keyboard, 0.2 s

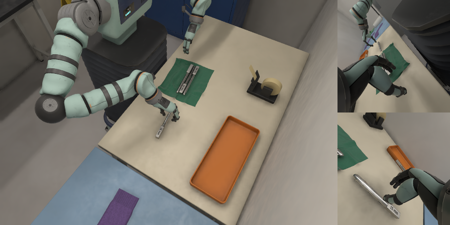R -6 825 494, 0 100 0, 91 0 -40, 30, tips 13 18 105, 18 60 105, 3 61 105. L 87 825 879, 0 100 0, 36 0 93, 56, tips 12 -6 104, 18 -73 105, 3 -74 105. Base. Camera 883, -1 85 52, 100 1 0

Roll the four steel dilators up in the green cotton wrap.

R> a11 f17 s1 e1 j1
